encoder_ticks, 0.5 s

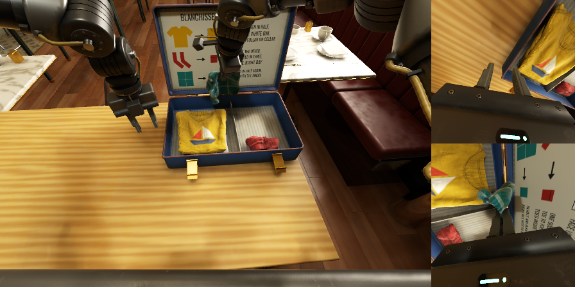R joints 118 -3 -127 70 -51 18 -115, 691 -25 203, 40 10 -91, 89 22 41, 3. L joints 120 28 -121 109 -63 20 11, 508 207 152, 0 -5 -100, 36 -93 5, 40. Torso joints 647. Base. Head 0 52. Camera 126 -1 556, 61 0 -79, 0 -100 0
3393,2019,608,2847,1473,2247,741,3,3414,2362,667,3291,1334,2277,2171,40,647,0,0,2048,2049,2641

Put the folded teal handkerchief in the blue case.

3393,2014,609,2844,1472,2248,743,5,3415,2367,667,3295,1334,2276,2172,40,647,0,0,1952,2049,2641
